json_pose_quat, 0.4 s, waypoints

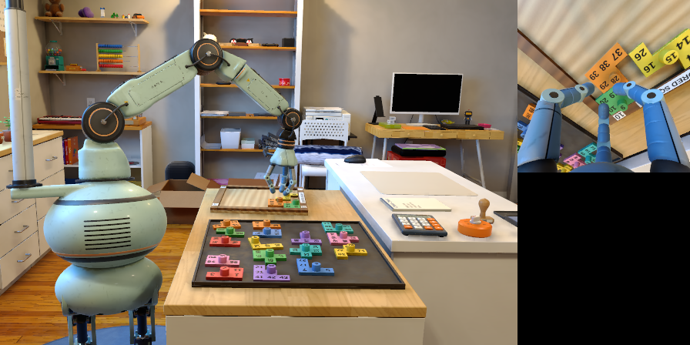R -2 -578 790, 1 10 -99, -6 -99 -10, 33, tips 0 -24 146, 21 12 146, -21 12 146. Base. Camera -1521 -6 1197, 93 -30 -21, -30 -95 2
{"arm": {"position": [-0.002, -0.578, 0.790], "rotation": [0.051, -0.998, 0.028, -0.006], "gripper": 0.033, "thumb": [0.000, -0.024, 0.146], "index": [0.021, 0.012, 0.146], "middle": [-0.021, 0.012, 0.146]}, "base": [0.000, 0.000, 0.000]}

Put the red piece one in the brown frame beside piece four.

{"arm": {"position": [-0.140, -0.492, 0.796], "rotation": [0.029, -0.995, 0.101, 0.002], "thumb": [0.000, -0.025, 0.146], "middle": [-0.022, 0.013, 0.146]}}
